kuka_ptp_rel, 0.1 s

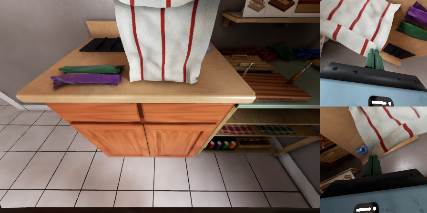R joints 155 34 -69 92 84 -94 67, 580 -144 1183, 69 18 -70, 1 96 26, 2. L joints 153 29 -70 93 82 -91 68, 585 100 1159, 68 -21 -70, 5 97 -25, 2. Torso joints 260. Base. Head 0 49. Camera 236 0 1157, 66 0 -75, 0 -100 0

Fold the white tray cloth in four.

R: PTP_REL {A1 -1.09, A2 -0.11, A3 -0.23, A4 -0.58, A5 -0.42, A6 0.72, A7 -0.39}
R: GRIP(0.0)
L: PTP_REL {A1 -1.08, A2 -0.13, A3 -0.21, A4 -0.71, A5 -0.32, A6 0.85, A7 -0.71}
L: GRIP(0.0)
